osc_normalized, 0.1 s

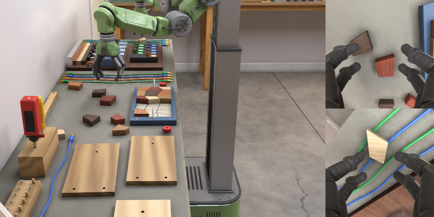R 304 -533 65, 0 0 -100, -75 66 0, 46, tips 19 -31 147, 18 31 147, -18 31 147, -18 -31 146. L 396 317 90, 0 0 -100, -96 29 0, 65, tips 19 40 146, 18 -41 147, -18 -41 147, -18 41 147. Base. Camera 182 2012 679, 0 -92 -40, -100 0 0

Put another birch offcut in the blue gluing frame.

[0.004, -0.002, -0.021, 0.000, 0.000, 0.000, 0.27, 0.000, 0.000, 0.000, 0.000, 0.000, 0.000, 0.000, 0.000, 0.000, 0.000, 0.000, 0.000, 0.000, 0.000, 0.000, 0.000, 0.000, 0.000, -0.02, 0.000, 0.000, 0.000, 0.000, 0.000, 0.000, 0.000, 0.000, 0.000, 0.000, 0.000, 0.000, 0.000, 0.000, 0.000]
